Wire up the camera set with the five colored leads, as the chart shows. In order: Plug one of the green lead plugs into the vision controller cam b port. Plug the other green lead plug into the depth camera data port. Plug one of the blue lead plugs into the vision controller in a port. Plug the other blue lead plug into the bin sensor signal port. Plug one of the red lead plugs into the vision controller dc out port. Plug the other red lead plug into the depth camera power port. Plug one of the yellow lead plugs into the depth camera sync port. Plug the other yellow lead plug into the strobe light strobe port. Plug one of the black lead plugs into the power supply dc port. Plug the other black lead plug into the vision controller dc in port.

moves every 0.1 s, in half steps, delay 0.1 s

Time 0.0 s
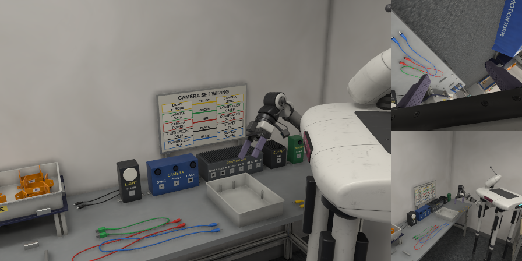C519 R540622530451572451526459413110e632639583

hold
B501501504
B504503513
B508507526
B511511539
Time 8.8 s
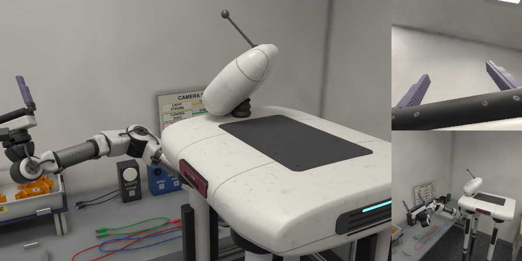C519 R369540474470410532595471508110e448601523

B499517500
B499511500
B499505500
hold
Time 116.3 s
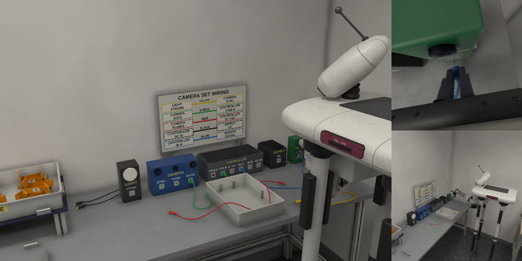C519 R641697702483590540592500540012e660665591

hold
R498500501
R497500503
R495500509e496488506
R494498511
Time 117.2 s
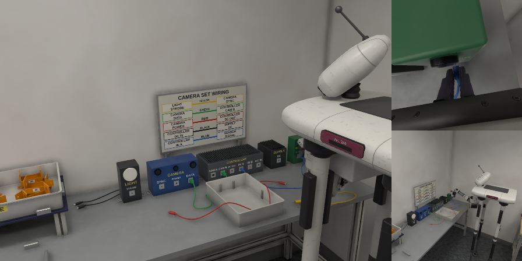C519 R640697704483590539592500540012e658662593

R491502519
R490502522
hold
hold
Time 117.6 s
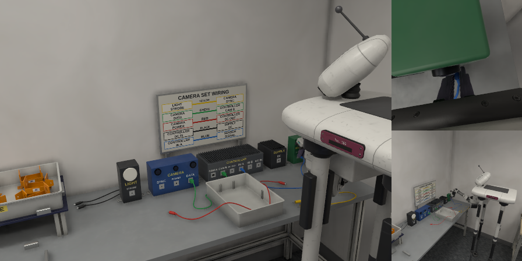C519 R639697706483591538592501540012e655661595

R495502513
R497502508
R497502503
R500500500
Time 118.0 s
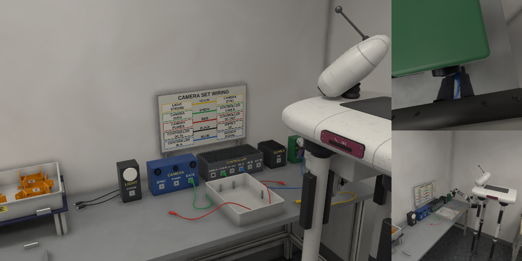C519 R639697706483591538592500540012e656661595

hold
hold
R500500500500500500515
hold
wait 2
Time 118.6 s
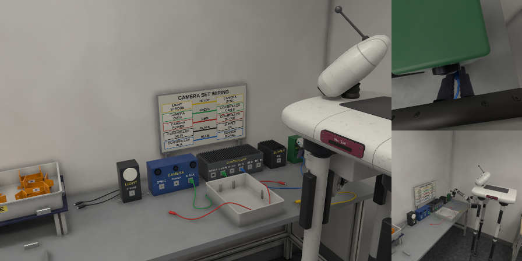C519 R639697706483590540592500540012e657662594

hold
hold
R500498500
R503480497
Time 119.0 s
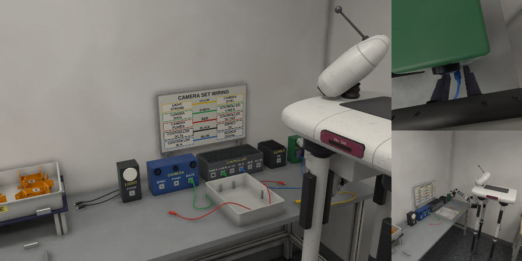C519 R639697706483590540592500540027e657662594

R504458489
R504438474503508501500
R501432458503516503500e541494469
R498444446503524503500
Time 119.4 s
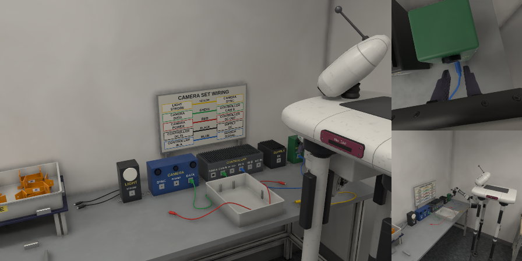C519 R640687702484590542593500536027e660660592

R495462443503528501500
R494478452503524501500
R495486465501516502500
R498492481501510502500
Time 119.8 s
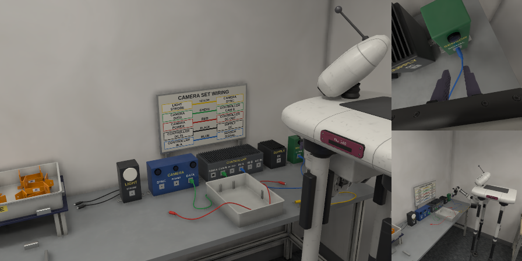C519 R639679691491588546598500519027e668663584

R499498494500504500500
hold
hold
Re504490500
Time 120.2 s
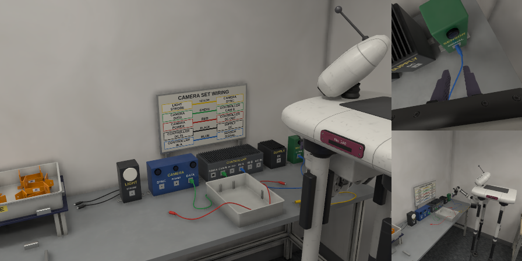C519 R639679689493588546599500516027e669663583

Re517466495
R500498500e527444488
R500498500e528432485
Re526426484
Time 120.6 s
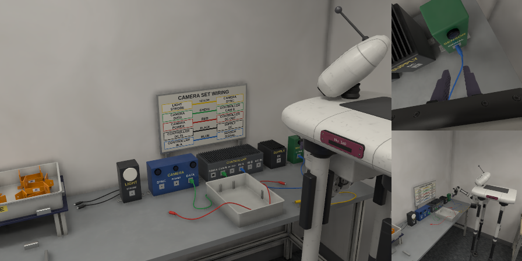C519 R639679689493588546599500516027e672657582

Re521422484
hold
R500498500500498500500
hold
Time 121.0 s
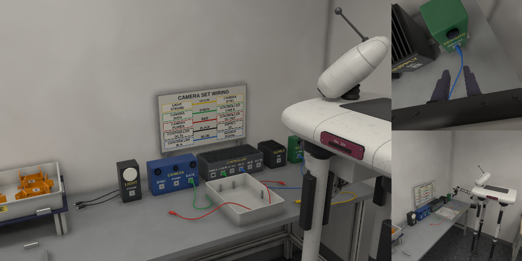C519 R639679689493588546599500516027e676643579

hold
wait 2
R502500499e501382488
Re482292484
hold
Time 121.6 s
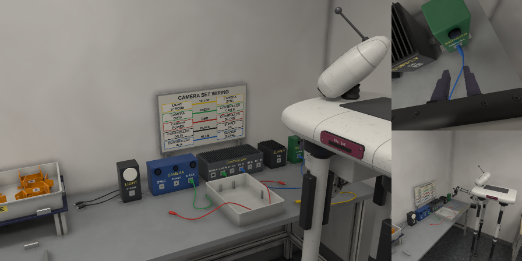C519 R638679690492589546598500517027e676634579

hold
hold
R496500495500508500500
R491500491500516500500
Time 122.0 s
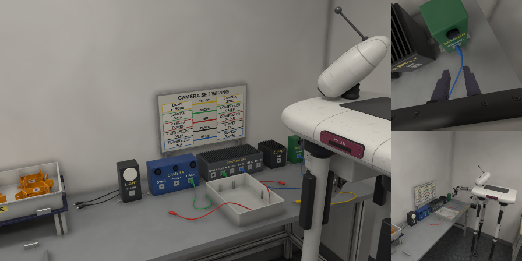C519 R639679689493588546599500516027e674617577

R485502487500526500500
R484504483499532498500e490478502
R479504478499536498500e490486507
R479504478499538498500e491500510
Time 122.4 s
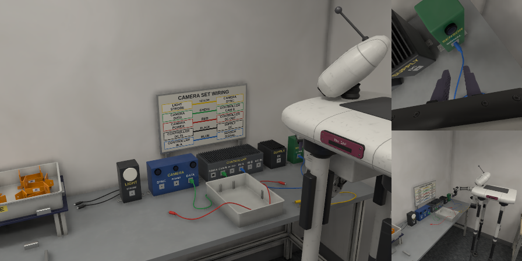C519 R637679686501588547600499498027e672613578

R479504478499538498500e492508512
R481506478498536496500
R481506478499536498500
R479504477499538498500e481500522
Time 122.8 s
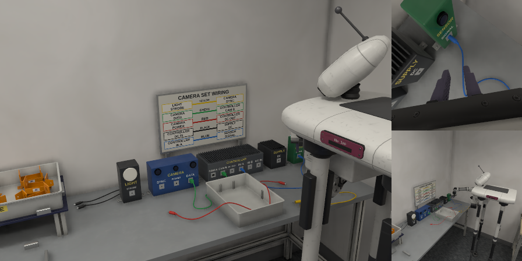C519 R633680681516589544596497471027e670613580

R481504476497538499500e486512522
R481506476497536499500e482510523
R481506476497536499500e476500524
R479506477497538499500
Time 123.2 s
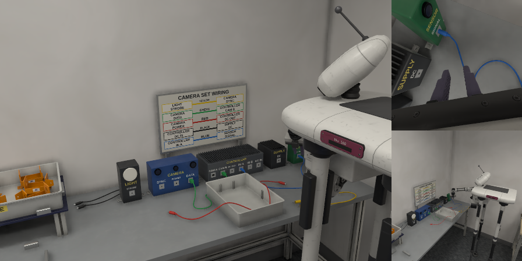C519 R628681676528589537584496446027e666614584

R479506477497538499500
R478506475497538499500
R480506474497536499500
R480506474497536499500e472496521
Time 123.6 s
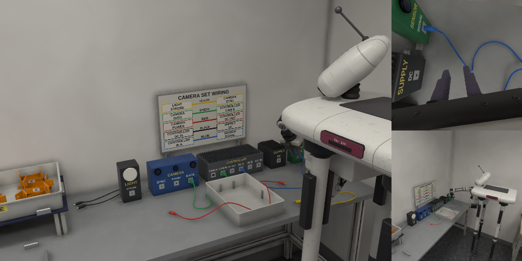C519 R624682671538589526565494424027e661614589

R478506475497538499500
R476504476497538499500
R478506475497536499500
R477506473497536499500
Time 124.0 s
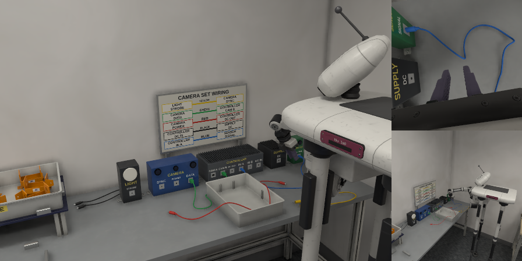C519 R619684665544589513542493409027e655614594

R477506473498538501500e477504517
R475506474498538501500e473492514
R476506476497536499500e473494514
R476506476498536501500e480504513
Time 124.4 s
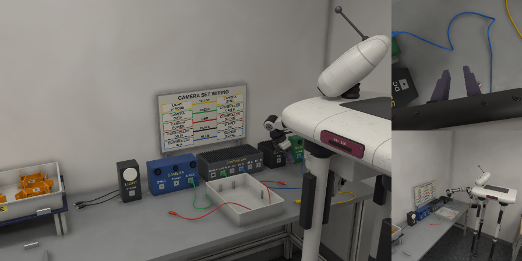C519 R615685660545589501518491402027e650614597

R478510475496538502500e485510511
R479512477496538502500
R477514477498536501500
R478514479498536501500
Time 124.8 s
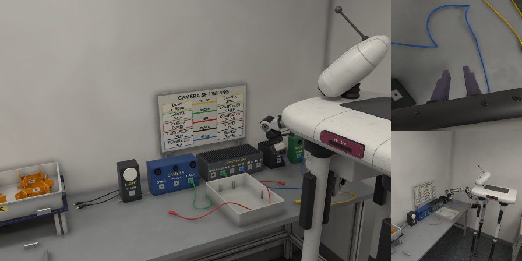C519 R610686655543589486491489401027e646616600

R478516479498536501500
R478518479498538501500e489500505
R480518480498536501500e486490504
R484518483499534503500e493496503
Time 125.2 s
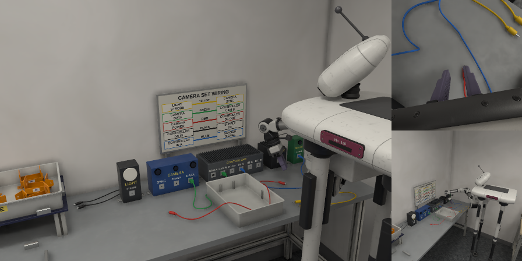C519 R604690650536589472461488409027e644619602

R488518488499526503500
R490514493499518503500
R494506496498510501500
hold
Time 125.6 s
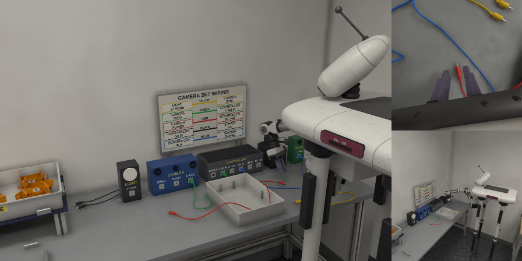C519 R602694647529589465443486419027e643619602

R500500500
hold
R500504500501498502494
R499522498502496505500
R499542498501492508500
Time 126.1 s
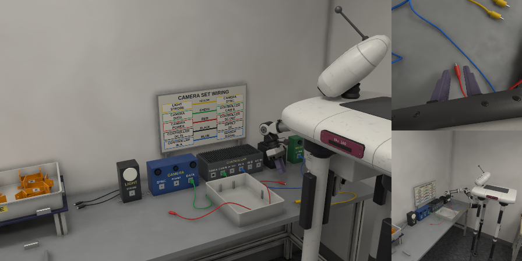C519 R601694647528589464442486420027e643620603

R499548498500492509500
R499540498501494506500
R501532497
R503526497501498502500e505508498
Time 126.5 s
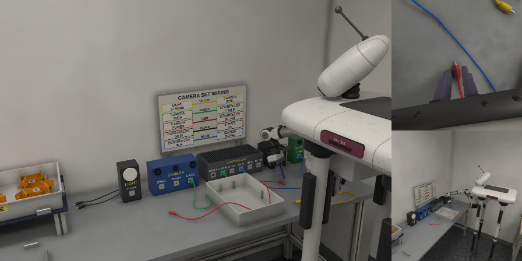C519 R601703646525591466448483417021e645625603

R501516497e502502499
hold
hold
R500500500500500500480
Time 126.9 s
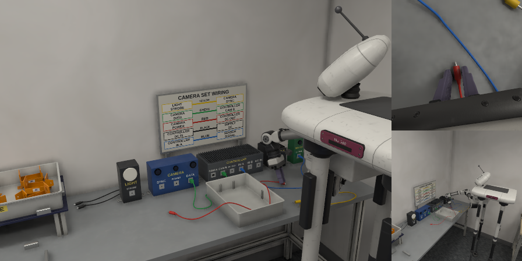C519 R601707646524591466448483416021e646626603

hold
hold
hold
hold
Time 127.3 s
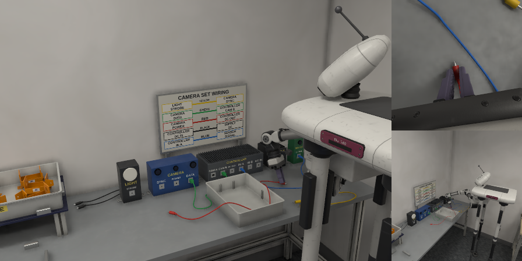C519 R601707646524591466448483416011e646626603

hold
R502482499500492500500
R503462501500484500500
R500446504502474499500
R496442506501466497500
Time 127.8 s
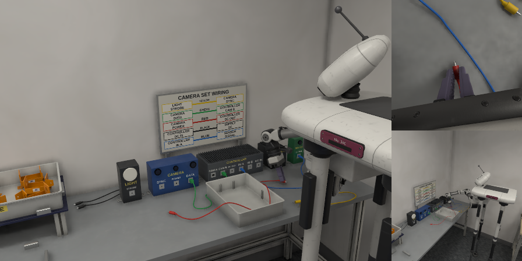C519 R602703646526591468453483413011e646624602

R492450506501464497500e488464497
R487462506502464499500e486466498
R484474507502462499500
R480480509504462498500
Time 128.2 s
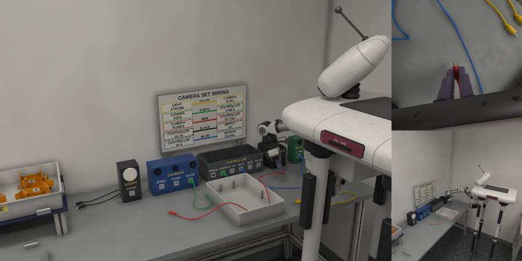C519 R600692647534591477477485404011e644616601

R478486510504462498500
R475490509502462499500
R474494510502462499500
R474496510504464498500
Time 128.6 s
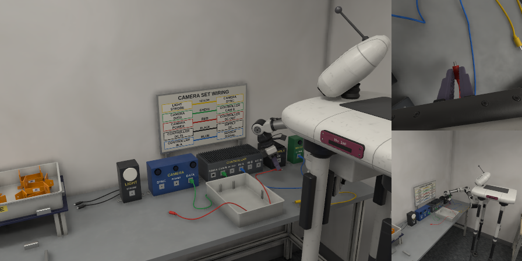C519 R595689649540591490506487401011e641614601

R474498510504464500500e490492502
R472498510503462501500e491488500
R472498510503462501500
R471500509503462501500
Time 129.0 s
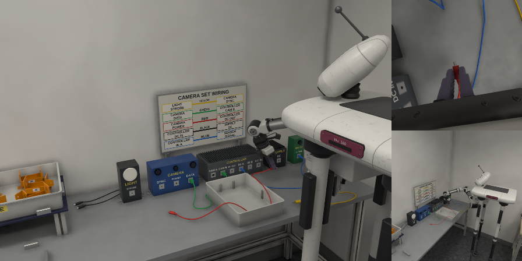C519 R590688651541591502529489405011e639612602

R471500509503462501500
R471500509503462501500
R469500509503462501500
R469500509503464501500e502510504
